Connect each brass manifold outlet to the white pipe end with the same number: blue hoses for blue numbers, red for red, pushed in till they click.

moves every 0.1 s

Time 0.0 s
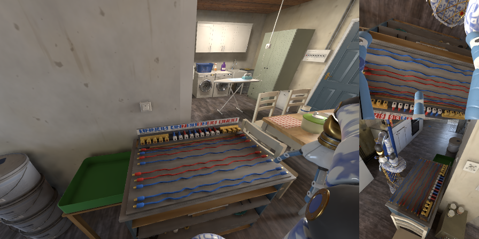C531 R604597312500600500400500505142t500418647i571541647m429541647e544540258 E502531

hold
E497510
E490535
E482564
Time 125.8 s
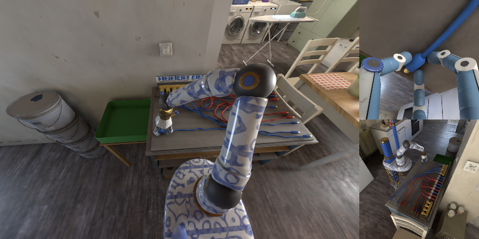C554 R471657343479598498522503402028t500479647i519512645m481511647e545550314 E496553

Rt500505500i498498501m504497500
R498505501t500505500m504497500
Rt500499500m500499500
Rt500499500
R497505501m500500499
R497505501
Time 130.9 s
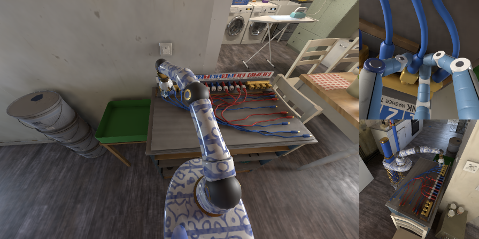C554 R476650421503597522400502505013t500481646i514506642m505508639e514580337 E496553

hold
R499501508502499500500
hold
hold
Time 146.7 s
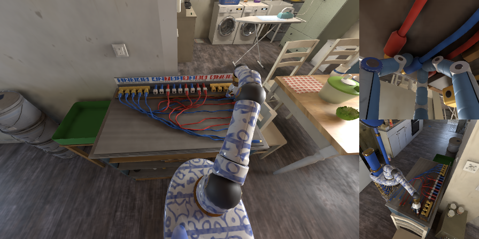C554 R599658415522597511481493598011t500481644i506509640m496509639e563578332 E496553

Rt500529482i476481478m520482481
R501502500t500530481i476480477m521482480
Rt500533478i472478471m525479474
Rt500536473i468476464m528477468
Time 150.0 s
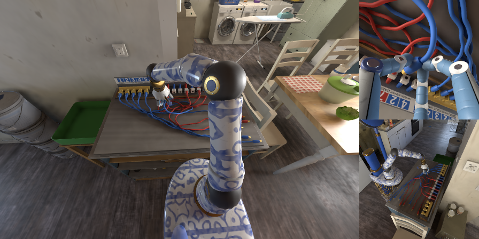C554 R471634382502596528401505489010t500481644i506509641m497509639e523546309 E496553

R453515516501484500500
R465524534
R480531548500499501500e481544540
R491531551e485546537
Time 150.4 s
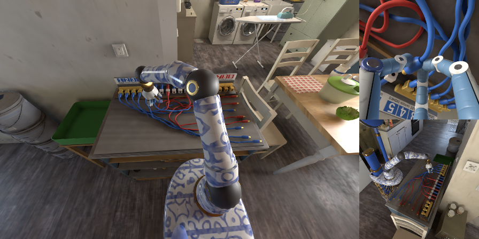C554 R455643393498596528403506475010t500482644i506509641m497509639e514560323 E496553

R499525545e489539528
R500516533e491528518
R501507518e495515509
R502502508e499505503
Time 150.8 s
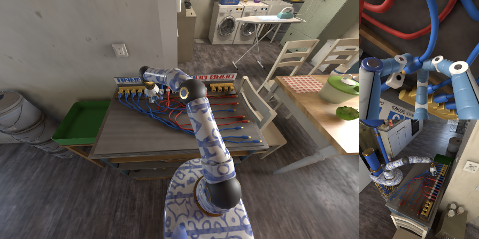C554 R454651407498596528403505475010t500482644i506509641m497509639e510573331 E496553

R502500502501500500500t500536474i468476463m527477468
Rt500531479i472479471m523480475
Rt500527483i476481477m519482481
R500499500t500527484
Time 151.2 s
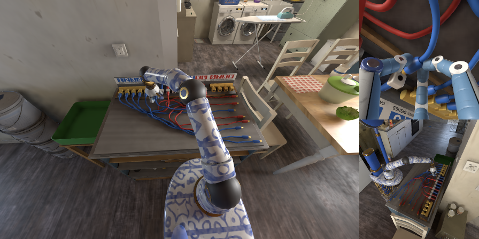C554 R454651407498596528403506475011t500481644i506509641m496509640e510573331 E496553

hold
R498499503501502500500
R495499509501504500500
R494499513
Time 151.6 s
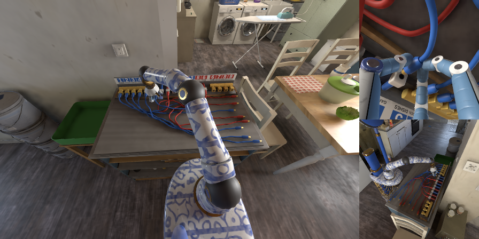C554 R453650409499596529403506477011t500481644i507509641m496509640e508575332 E496553

R495500514
R498499513500501500500t500530481i473481474m521481478
R499499511t500533477i470479468m524479473
R499499510t500537473i467477462m527477467
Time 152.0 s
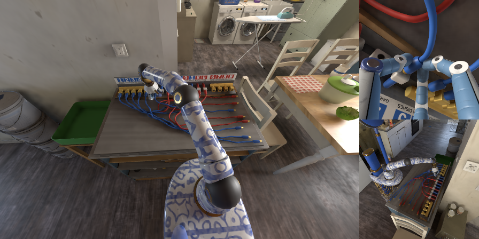C554 R452650414499596528402506479011t500481644i507509641m497509639e504581334 E496553

R500499511501502500500t500538471i466476459m528477464
R499500511i466476460
R499500512501502500500m528477465
R500500512i467476461
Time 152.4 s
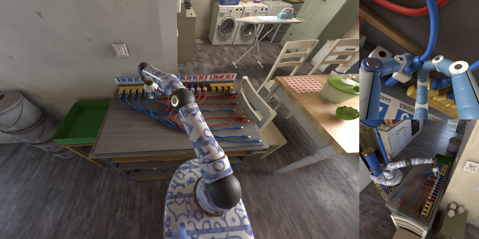C554 R452650417500596528402506481010t500481644i507509641m497509639e501586336 E496553

R500500511
hold
hold
R500499503501500500500t500529482i473481475m522483478
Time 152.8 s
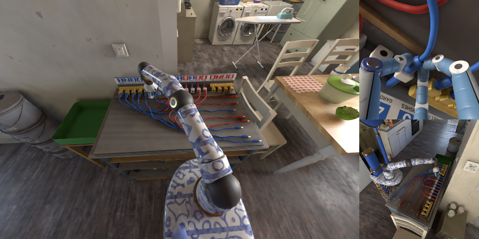C554 R452651418501596528402506482010t500481644i508509641m498509639e500588336 E496553

R500499499500500500500t500509496i490493495m507494495
R500499499t500499500i500500501m500501500
Rt500499500i501500500m499501500
hold
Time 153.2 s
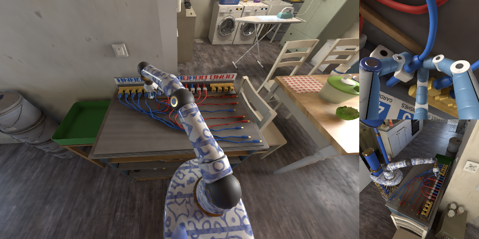C554 R452650417501596528402506482015t500478645i510510642m496510640e501586335 E496553

Rt500501499
Ri499499499
hold
R502494497t500503499i498499499
R506482493
R517473486t500503499
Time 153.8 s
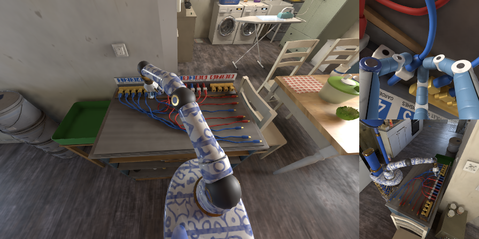C554 R453647416501596528402506482014t500480644i510510642m496510640e503583334 E496553

R533473477t500499501i504501502m493501503
R547478470t500495502i509503504m488504505
R554484467i511503504m486503505
R555488467t500496502i509502503m489502504e545456471
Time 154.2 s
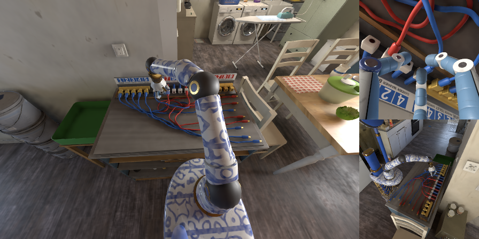C554 R470638405500596529402506482026t500477646i517512645m486512644e520560325 E496553

R555490467m493501502
R555492468498504500500t500498500i503501501m496500501
R553494470498510500500t500499500
R553497473498519500500m498500500
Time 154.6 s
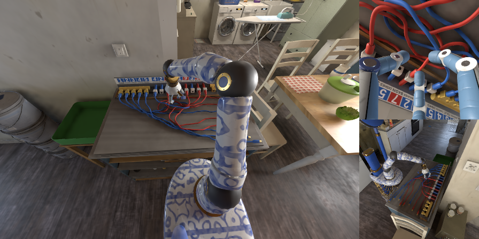C554 R492635391502596528401505488034t500474646i522513646m479513646e533546310 E496553

R555499474498529500500
R557501474498536501500
R558501475498538501500
R559501475498538501500
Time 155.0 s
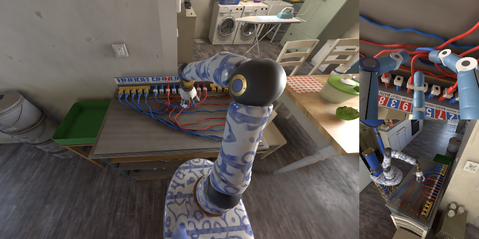C554 R515635380512596523406504533036t500474647i522513647m478513646e536539298 E496553

R559501475498537501500
R558502475498537501500
R559502475499537501500
R558502475499538501500
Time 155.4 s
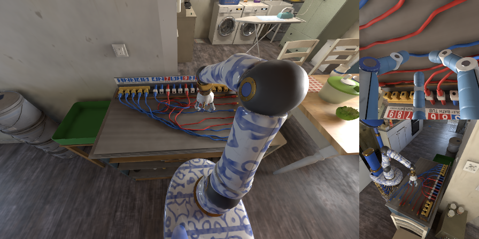C554 R540636369520597513436503576036t500474647i522513647m478513646e538536290 E496553

R554502476499537501500
R551504478499532500500
R550507477500523500500
R550512476500514500500
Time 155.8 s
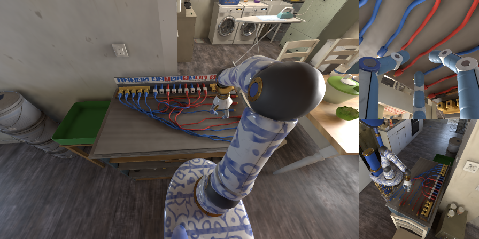C554 R562638359522597503476503597036t500474647i522513647m478513646e541536287 E496553

R551517475
R545518478
R535515482
R521509489
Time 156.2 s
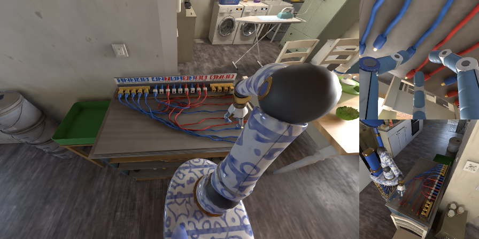C554 R580645350522598501481503598036t500474647i522513647m478513646e545536287 E496553

R509504495
hold
hold
hold
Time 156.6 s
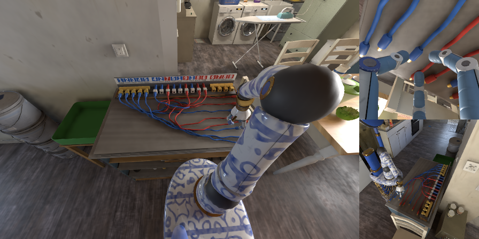C554 R583646349522597501480503598036t500474647i522513647m478513646e546536286 E496553

R506507503500499500500
R512515506500497500500
R512521507
R509523505500498500500e514508514
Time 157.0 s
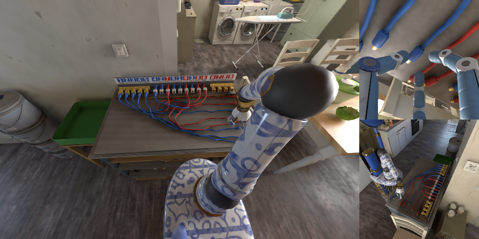C554 R586651350522598502478503597036t500474647i522513647m478513646e549538291 E496553

R504520502
R502515501
R500507500
hold
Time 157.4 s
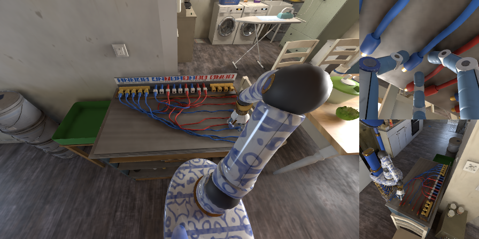C554 R587657351522598502477503597034t500474647i520512645m478513646e553540294 E496553

Ri503501502
hold
Rt500503500i501500502m502499500
R501503500t500505500i499499502m503498501
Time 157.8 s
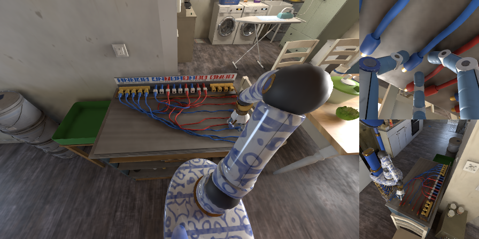C554 R587657351521598502477503597034t500475647i520512645m478513646e553540294 E496553

R501504499t500505500
R502504499t500505500i498499501m504498500
R503505499t500505500m505497500
Rt500500499m505497500
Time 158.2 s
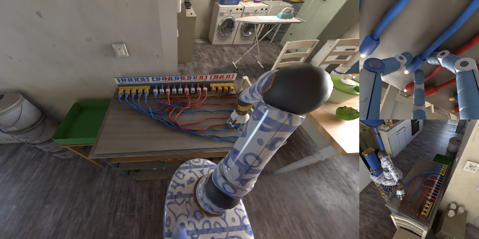C554 R587657351521598503477503597026t500481647i519511645m482510647e553540294 E496553

R503506499t500499500i499499502m502499500
Rm500500499
hold
Ri499499502
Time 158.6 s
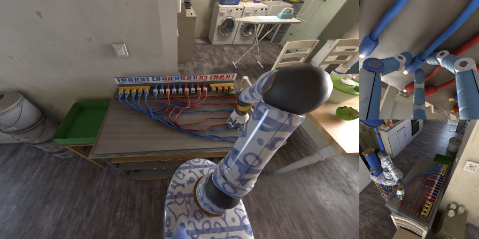C554 R586657352521598503477502597025t500479647i518511645m483510647e553540295 E496553

hold
hold
hold
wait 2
Rt500518491i483490491m520488488
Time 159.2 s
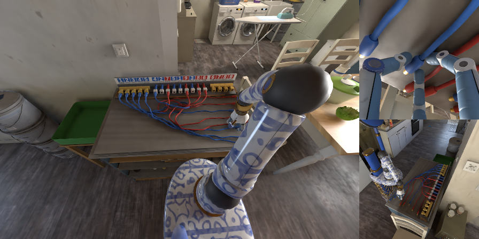C554 R586657352521598503477502597025t500479647i518510645m483510646e553540294 E496553

R504504499t500533479i466480473m537478468
Rt500542466i458475454m544474449
Rt500540468i462475458m535474457
R501500500500500499500m530473461
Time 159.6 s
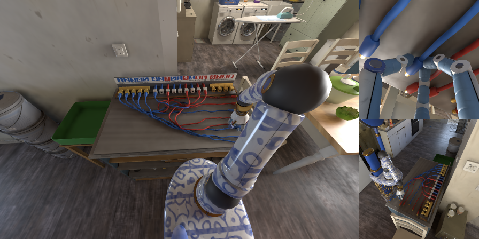C554 R587658351522598502477503597011t500483645i510509641m500511639e553540295 E496553

Ri464476460
hold
Rt500537473i466478466m526475468
Rt500533477i470480472m522477474
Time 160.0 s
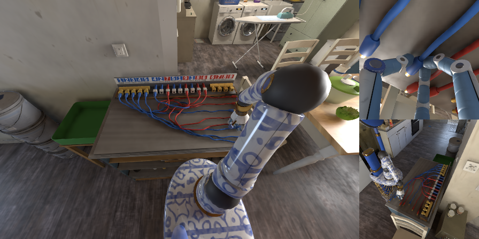C554 R587658351522597502477503597011t500483645i510509641m501510639e552540295 E496553

Rt500530481i473481477m519478479
hold
Rm519478478
R500498500
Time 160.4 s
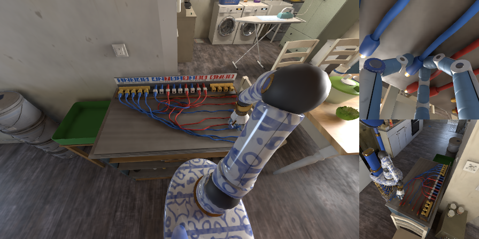C554 R587658351522597502477503597011t500483645i510509642m500510640e552540295 E496553

R500487500
R499473500
R490460502
R478455505500498500500t500533478i470480473m521477475
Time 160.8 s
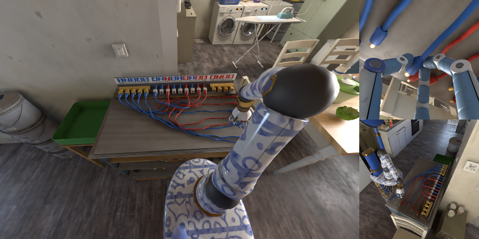C554 R585648351522597502477503597011t500483645i510508642m500510640e549537289 E496553

R463466508500489500500t500536474i467478467m525475469
R452481510500480500500t500539469i464477461m527474463
R443492512500477501500t500541467i463476458m528473460
R439496513500477501500
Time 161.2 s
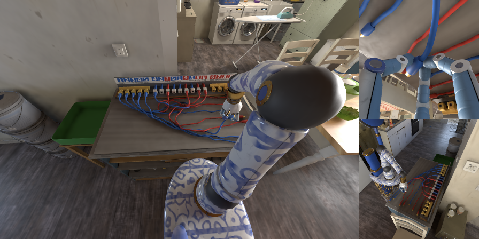C554 R567638356521597508455503589011t500483645i511508642m501510640e541534283 E496553

R438497513500478501500
R438497513500479501500
R438497513500479501500
R439497513500479501500
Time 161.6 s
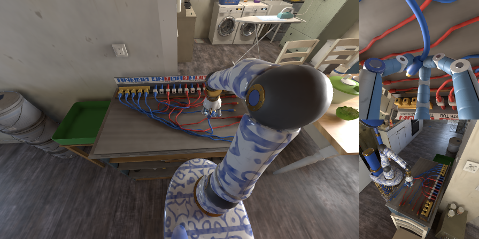C554 R541637361518597514430503571011t500483645i511508642m501510639e537534283 E496553

R439497513500479501500
R439497513500479501500
R438497513500479501500t500538472i465478465m525475467
R438497513501479501500
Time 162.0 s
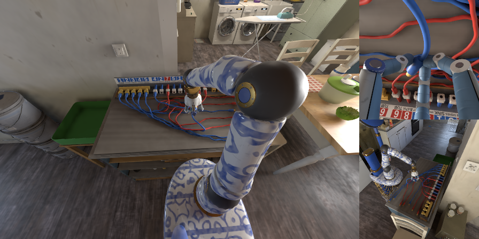C554 R516635367513598518412503547011t500483645i511508642m501510639e534536289 E496553

R438497513501479502500t500534476i468480471m522477473e495509523
R439497513500479501500
R440497514500478501500t500538472i465478465m525475467
R440498515500477501500t500541467i462477458m528473460
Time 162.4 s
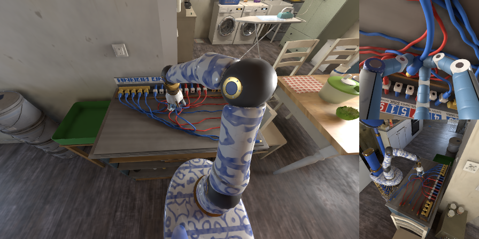C554 R490634373506598521402502518011t500483645i511508642m501510639e531540300 E496553

R444502520500478502500
R450508527501481501500m527473461
R462517537501488501500
R475525546
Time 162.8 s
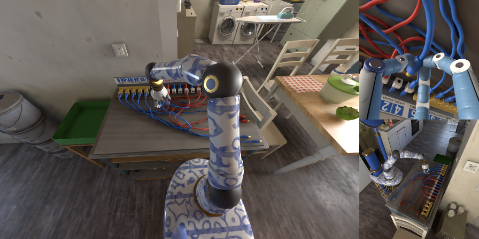C554 R469637384500598521400501492011t500483645i511508642m502510639e524551315 E496553

R488530551
R496529551
R499523542
R500515531
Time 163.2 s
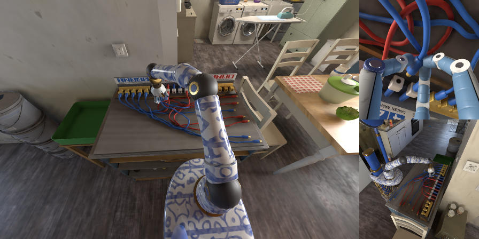C554 R465649403499598520400501491011t500483645i511508642m502510639e517568330 E496553

R501507517
R502502507t500539470i463478462m526474464
Rt500535476i467480470m522476472
Rt500531480i471482476m518479478
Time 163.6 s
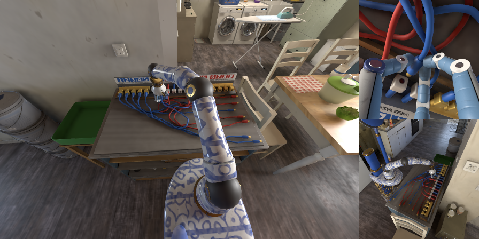C554 R465650407499598521400500491011t500483645i511508642m501510639e516571332 E496553

hold
hold
hold
R501500500
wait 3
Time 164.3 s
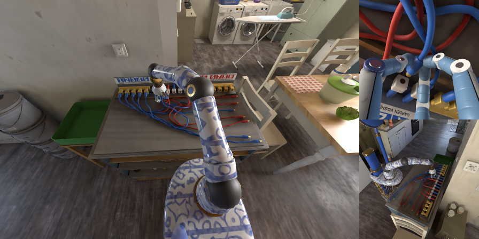C554 R465651407499598522400500491011t500483645i511508642m501510640e516571332 E496553

R498499507500504500500
R496499514501508500500
R496500517501507500500
R498499516
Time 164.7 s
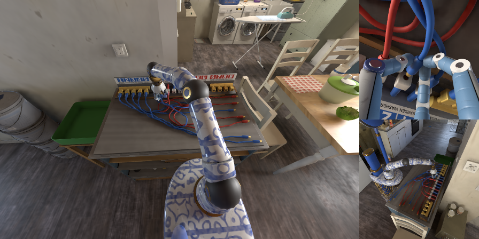C554 R464650412500598522400501499011t500483645i511508642m501510640e512576334 E496553

R499499515500502500500
R499500513500502500500
R498500512501503500500t500533478i469481473m520478476
R498500512501505500500t500537474i466479467m523476470
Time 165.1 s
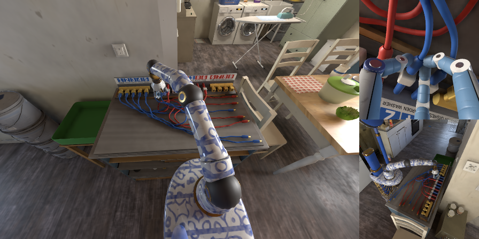C554 R464650417501598521400501502012t500482645i512508642m502510639e508583336 E496553

R498499513501506500500t500540469i462478460m526474464
R497500515501505500500t500541467i461477458m526474462
hold
hold
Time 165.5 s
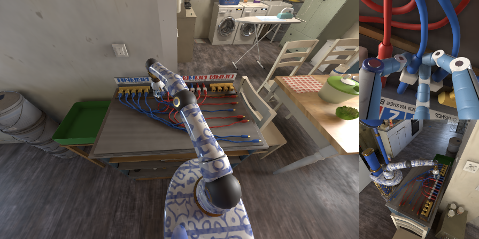C554 R463650420503598520400501509013t500480646i514504642m505507638e503590338 E496553

R499500509
hold
R499500508t500536477i465484471m519481475
R500500504501499500500t500514494i486494493m507493493
R501500500500500500500t500499500i499500500m499500500
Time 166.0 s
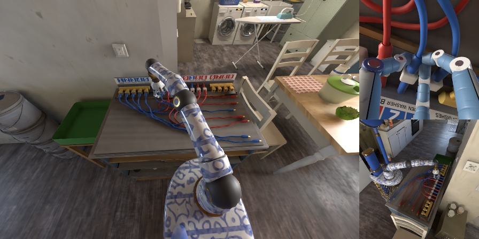C554 R463650419504598521401501510014t500480646i515504642m505507638e504589338 E496553

R501500499t500499500i501500500m499501500
Rt500499500m498501500
Rm499500500
Rt500500499
R501498500t500499499i500500499m499500500
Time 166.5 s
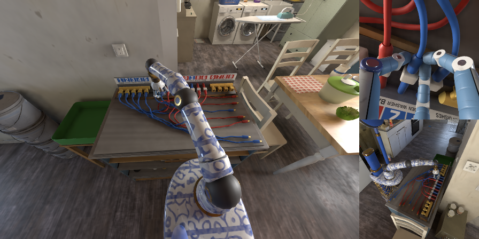C554 R463650418503598521401501510017t500477646i517505643m503509638e505587337 E496553

R504488496
R510477489t500499500
R525473479t500501500i499500500m497500501
R540477469t500498501i504504503m484504506
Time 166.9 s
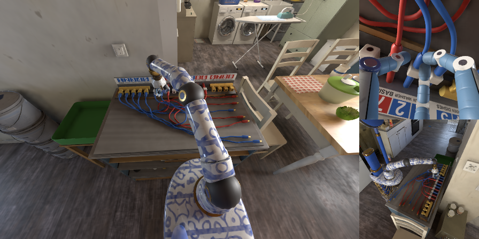C554 R468643414503598521400501510018t500477646i517505642m502509638e512576333 E496553

R550483463i504506504m480504507e550443472
R552488461i505506503m482504506
R553490461m488502503
R553491461t500499500i502502501m493501502
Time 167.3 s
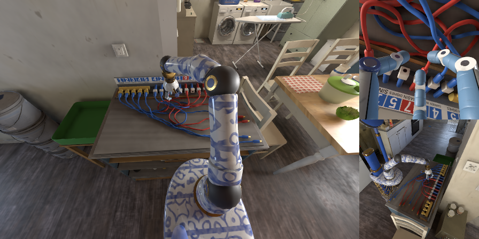C554 R489637398503598522400501510032t500475647i521511646m482513645e530554319 E496553

R554492462
R555494463499503500500
R555497465499513500500i500501500m499500500
R555499466499523499500
